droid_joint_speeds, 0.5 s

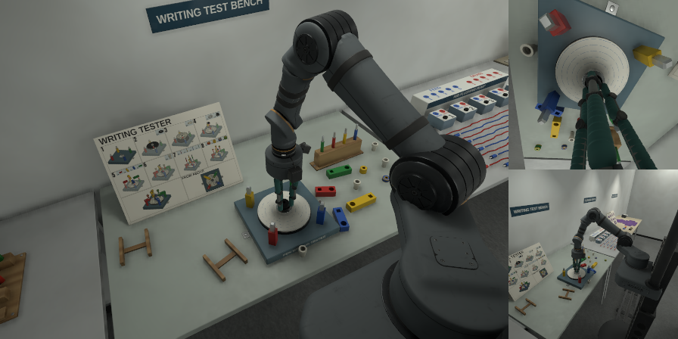R joints 36 -48 52 109 -5 22 -143, 535 -12 84, 0 0 -100, 50 86 0, 28. Torso joints 862. Base. Camera -23 296 786, 70 -27 -66, -42 -90 -7

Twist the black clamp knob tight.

[-0.09, 0.11, -0.02, 0.06, 0.01, -0.05, 2.06, 0.84, 0.000, 0.000, 0.000, 0.000]
